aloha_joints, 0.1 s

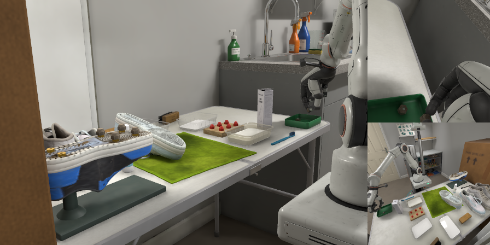R joints 61 18 103 18 30 -46, 428 -525 751, 0 1 -100, 74 -67 -1, 1, tips 24 49 154, 26 81 157, 9 63 93, -14 60 83, -31 58 75. Torso joints 282. Base. Camera -164 844 1072, 66 -71 -24, -73 -68 -3
[1.056, 0.322, 1.800, 0.319, 0.517, -0.799, 0.01, 0.024, 0.049, 0.154, 0.026, 0.081, 0.157, 0.009, 0.063, 0.093, -0.014, 0.060, 0.083, -0.031, 0.058, 0.075, 0.282, 0.000, 0.000, 0.000]

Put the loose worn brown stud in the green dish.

[1.062, 0.353, 1.819, 0.400, 0.459, -0.857, 0.00, 0.025, 0.055, 0.152, 0.027, 0.075, 0.154, 0.009, 0.064, 0.090, -0.014, 0.061, 0.080, -0.031, 0.059, 0.074, 0.282, 0.000, 0.000, 0.000]
